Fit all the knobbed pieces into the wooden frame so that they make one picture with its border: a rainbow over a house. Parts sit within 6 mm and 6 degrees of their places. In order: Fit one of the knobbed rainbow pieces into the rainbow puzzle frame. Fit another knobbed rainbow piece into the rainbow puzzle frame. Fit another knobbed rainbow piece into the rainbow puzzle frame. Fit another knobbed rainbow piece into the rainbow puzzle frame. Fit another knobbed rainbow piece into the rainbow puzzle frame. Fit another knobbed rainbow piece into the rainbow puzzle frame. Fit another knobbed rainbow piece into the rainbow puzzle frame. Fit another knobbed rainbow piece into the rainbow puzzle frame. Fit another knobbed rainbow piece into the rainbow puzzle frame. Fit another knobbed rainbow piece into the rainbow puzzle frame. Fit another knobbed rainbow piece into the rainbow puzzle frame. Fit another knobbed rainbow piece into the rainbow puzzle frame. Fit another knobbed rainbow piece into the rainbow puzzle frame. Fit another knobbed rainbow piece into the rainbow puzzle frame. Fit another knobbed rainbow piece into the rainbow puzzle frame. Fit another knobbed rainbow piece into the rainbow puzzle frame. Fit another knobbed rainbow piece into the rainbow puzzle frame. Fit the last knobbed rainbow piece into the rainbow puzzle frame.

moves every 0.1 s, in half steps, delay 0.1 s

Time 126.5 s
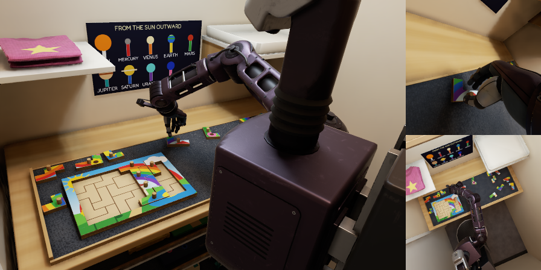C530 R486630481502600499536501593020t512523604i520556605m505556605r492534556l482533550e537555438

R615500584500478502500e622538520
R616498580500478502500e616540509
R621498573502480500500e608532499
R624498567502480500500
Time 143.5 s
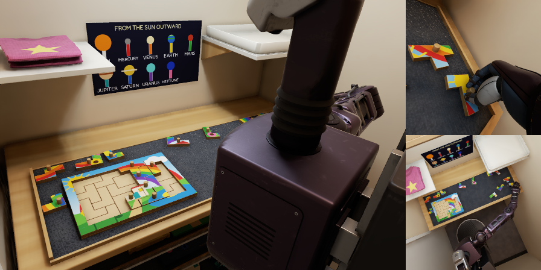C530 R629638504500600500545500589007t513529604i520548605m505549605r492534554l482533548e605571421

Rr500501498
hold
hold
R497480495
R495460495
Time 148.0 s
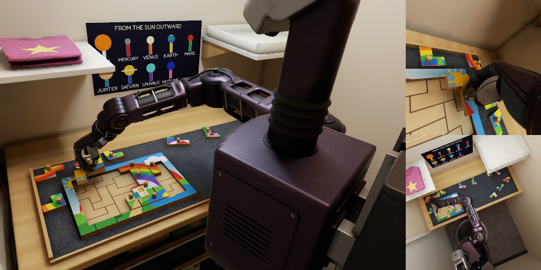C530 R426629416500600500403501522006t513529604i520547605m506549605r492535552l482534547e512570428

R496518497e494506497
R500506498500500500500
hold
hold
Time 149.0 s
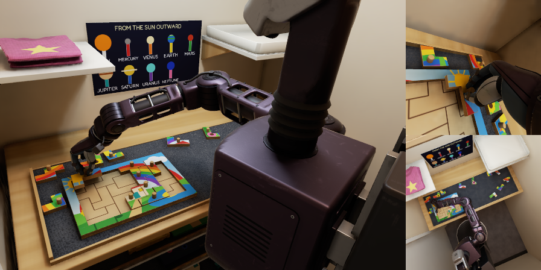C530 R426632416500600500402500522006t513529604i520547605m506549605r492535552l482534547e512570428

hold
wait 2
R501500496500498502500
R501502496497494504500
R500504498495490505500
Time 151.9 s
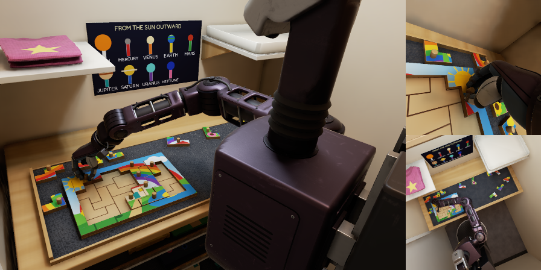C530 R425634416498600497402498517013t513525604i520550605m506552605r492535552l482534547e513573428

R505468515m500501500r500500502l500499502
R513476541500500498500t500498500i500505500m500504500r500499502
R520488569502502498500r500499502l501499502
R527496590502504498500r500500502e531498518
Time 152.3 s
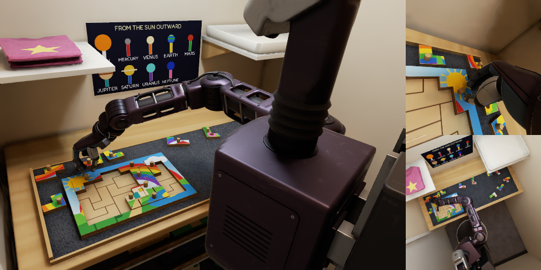C530 R427630422498600498402499517016t513525605i520554605m506554605r492534554l482533549e516571431

R530500603502504498500r500500502e534498516
R529500597502504498500r500500501l500500501
R524500582
R516506556502502498500
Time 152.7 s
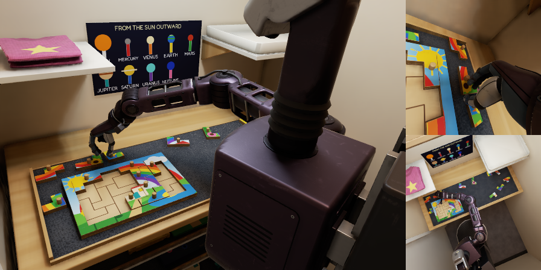C530 R433630442499600499402500520019t513524604i520556605m506556605r492534555l482533550e522571433

R508508532
R504508511
hold
hold
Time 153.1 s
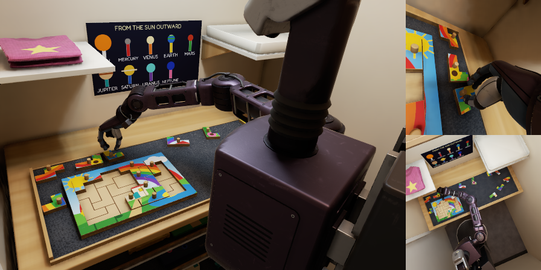C530 R435632448500600499402500520020t513524604i520556605m506556605r492534555l482533550e522573433

hold
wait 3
R499498496
hold
hold
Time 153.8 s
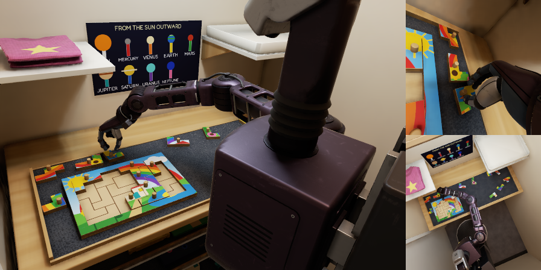C530 R435632448500600500402500521020t513524604i520556605m506556605r492534555l482533550e522573433

hold
R499514494
R499528492i499500500
R499530494t500503500i499499500m499498500r500500499l500500499
R501520496i500496500m500495500r499500500l501500500
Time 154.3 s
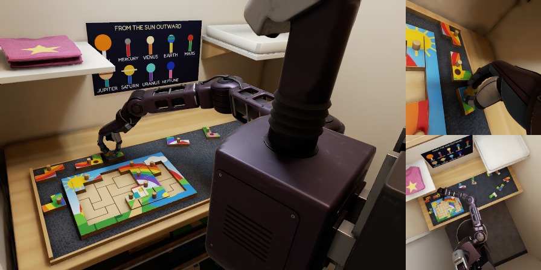C530 R434636447500600500402500521019t513524604i520556605m506556605r492534555l482533550e521575433

R501512496t500504500m500495500r500500501
Rt500503500i500496500m500495500r500500501
Rt500503500i500496500m500495500
R500500498t500503500i500496500
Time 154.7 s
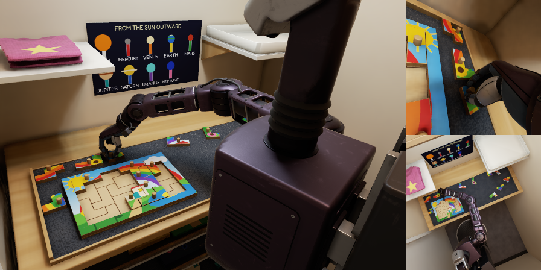C530 R435638447500600500402500521010t513528604i520551605m505550605r492534556l483533550e521576433

Rt500503500i500496500m500495500
R500500498t500499500i500495500m500500499
Ri500495500
Rt500501500i500497500m500498499
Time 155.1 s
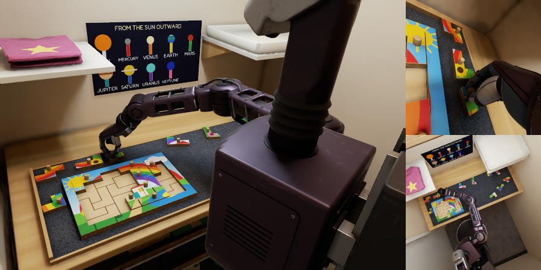C530 R434638447500600500402500521007t513528604i520547606m506549605r492534556l483533550e521576433

Rt500506499i499500499m500496499r500500499l500500499
Rt500505499i499500499r500500498l500500498
Ri499499499r500500497
hold
Rl500501499
Rr500501498l500501499
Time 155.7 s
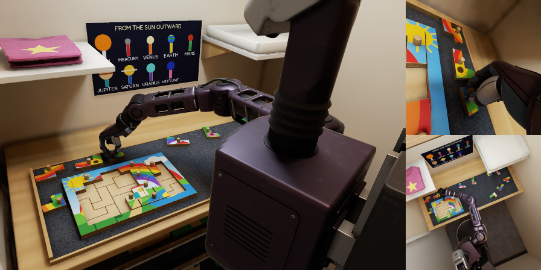C530 R434638447500600500402500521006t513529604i520547605m506548605r492534552l482533547e521576433

hold
R500496498
R500480498
R501460496
R508446491502494500500
R521450483500484500500e530468514
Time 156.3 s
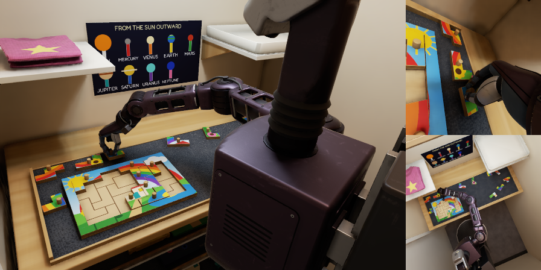C530 R435633447500600500402500520006t513529604i520547605m506548605r492535552l482534547e523573434

R548466470500466500500
R571486456500448500500
R589498445500434500500
R596500440500428500500
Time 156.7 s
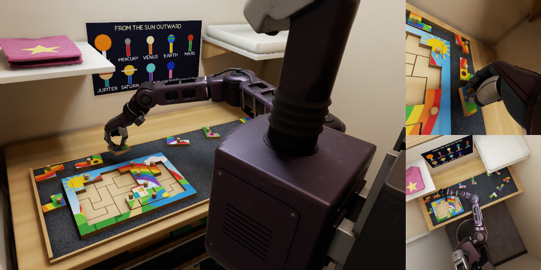C530 R445627440500600500400500493006t513529604i520547605m506548605r492535552l482534547e535571438

R601500437500426498500
R601500437500426498500
R601500437498424498500e562506505
R601500437498426500500e557506502
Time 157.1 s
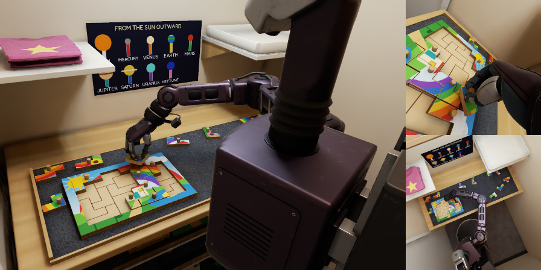C530 R465627428500600501416500445006t513529604i520547605m506548605r492535552l482534547e550574440

R601500437498426500500e549502501
R599502436498426498500
R585504446498434498500
R569510455500448498500
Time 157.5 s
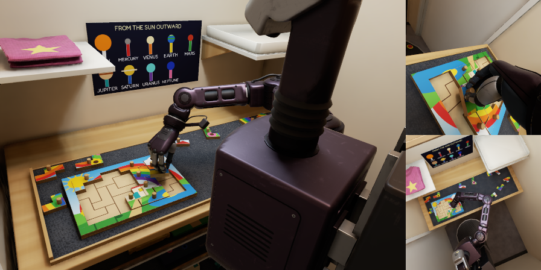C530 R485627416499600500454500411006t513529604i520547605m506548605r492535552l482534547e559574440

R544520471500468498500
R521526485498484498500
R505518495
R500508498
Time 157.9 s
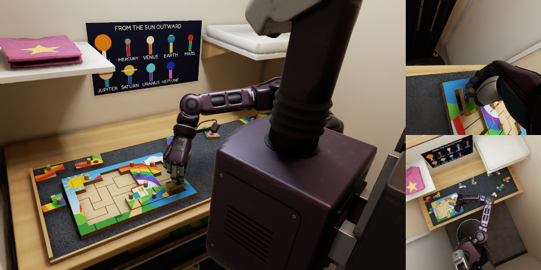C530 R493632411500600500472500404006t513529604i520547605m506548605r492535552l482534547e561576439

hold
hold
hold
R498500498502496502500
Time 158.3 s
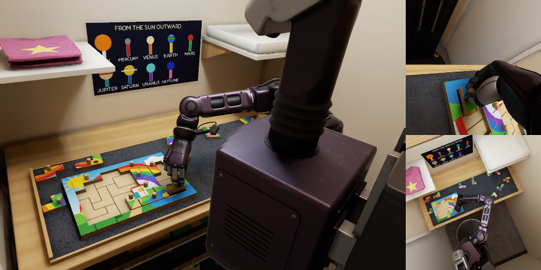C530 R493632411500600500472500404006t513529604i520547605m506548605r492535552l482534547e561577439

R499504496503492505500
R501506496503492505500
R500510498
R500510498
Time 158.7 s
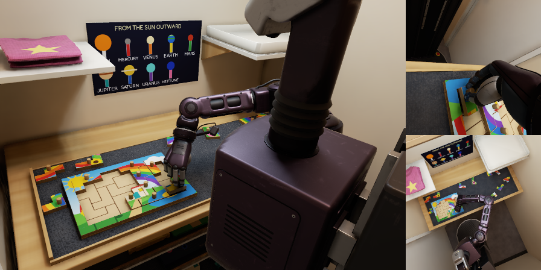C530 R493633411498600501477501403006t513529604i520547605m506548605r492535552l482534547e561577439

R498512498
R501510496
R501508496
R500508498
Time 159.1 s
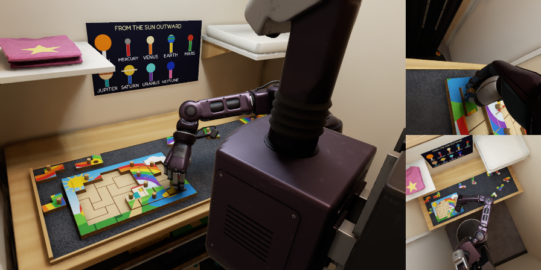C530 R493635411498600501476501403006t513529604i520547605m506548605r492535552l482534547e560578439

R500508498
hold
Rt499504499i500499500
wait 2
R498502498t500502500m500498500
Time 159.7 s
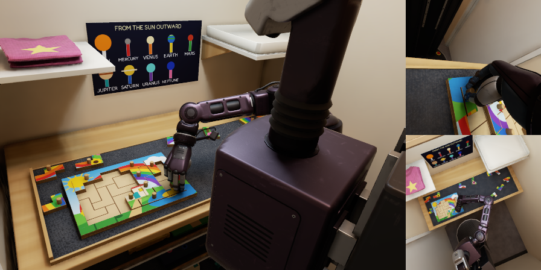C530 R493636411498600501476501403006t513528605i520546605m506548605r492535552l482534547e560579439

Rt500501500m500499500
Rt500498500i500502500m500502500
Rt500496500i500504500m500504500
Ri500504500m500504500
Rt500497500i500504500
hold
Rt500498500i500503501
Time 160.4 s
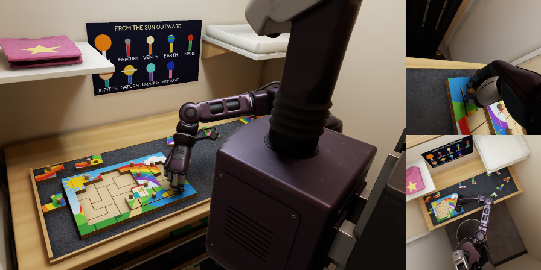C530 R493636411498600501476501403013t513525604i520550605m506551605r492535552l482534547e560579439

R500494498t500498500m500501500
R500476498
R504456501500502500500t500501500i500503500m500501500r500500501
R512448502500508500500t500502500i500501500m500501500r500500502l500500501
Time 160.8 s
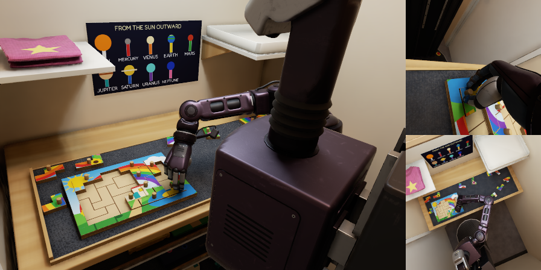C530 R493632411498600501476501403016t512523604i520552606m506552605r492535552l482534547e561577439

R531456510500520500500t500499500i500504500m500504500r500499502e554474495
R559474523500540500500i500503500r500499502l500500501e594474484
R585490534498558500500t500498500r500500502l500500501
R603500539496570499500r500500502l500500501
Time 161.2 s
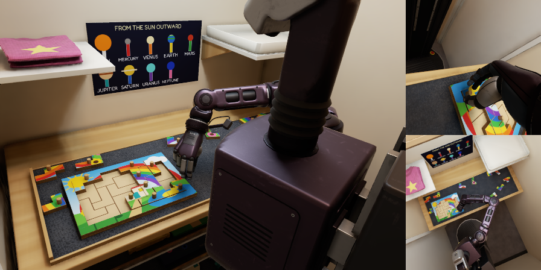C530 R506626417498600501447500415020t512523604i520556606m506556605r492534554l482534549e578572436

R608500542498574500500
R610500542498576498500
R608500542498574498500l500499501
R604500541498570498500e602474405
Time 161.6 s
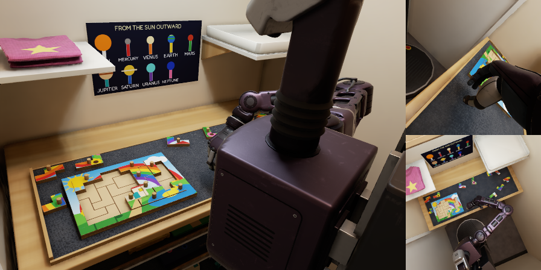C530 R526626424499600501415499448020t512523604i520556606m506556605r492534555l482533549e606566420

R591500539498562498500
R566500528500546500500
R540500517500528498500
R517500507500512498500
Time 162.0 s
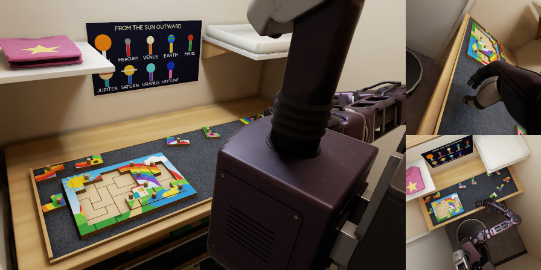C530 R541626430499600500402499480021t512523604i520556606m506556605r492534556l482533550e618563406

hold
R498500500500500500500
hold
hold
B498495504
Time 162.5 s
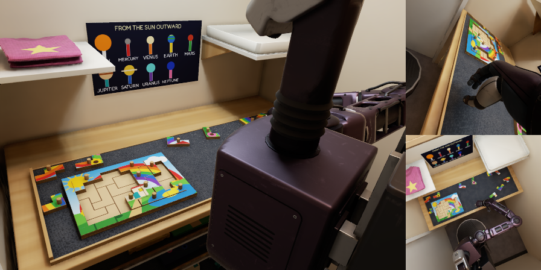C530 R542626430500600500402500481021t512523604i520556606m506556605r492534556l482533550e618563405

B494486511
B489474519
B484463527
B480454534
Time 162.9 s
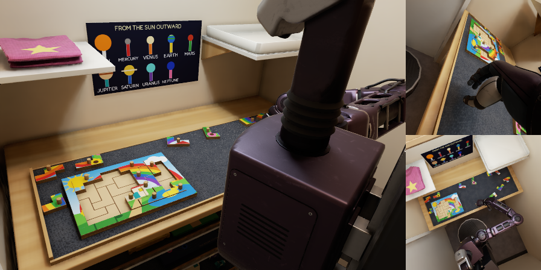C530 R545626435500600500403500476021t512523604i520556606m506556605r492534556l482533550e623563413

B478447539
B478445540
B478444540
B479448539
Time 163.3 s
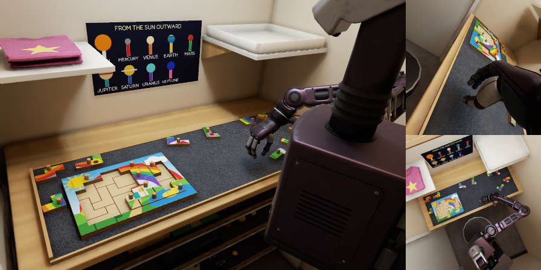C530 R555626446499600500406499465021t512523604i520556606m506556605r492534556l482533550e634563434

B481453535
B484461529
B488471521
B492483513
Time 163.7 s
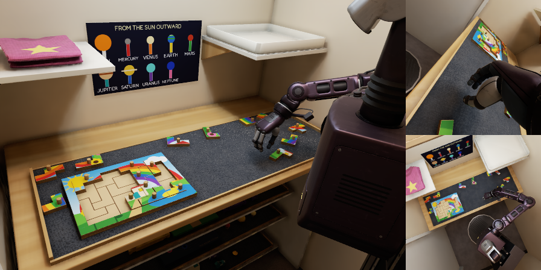C530 R560626456499600500410499457021t512523604i520556606m506556605r492534556l482533550e640563450

hold
hold
hold
hold
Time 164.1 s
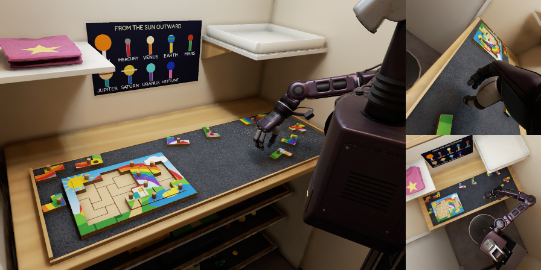C530 R560626456500600500410500456021t512523604i520556606m506556605r492534556l482533550e640563451

hold
hold
hold
hold
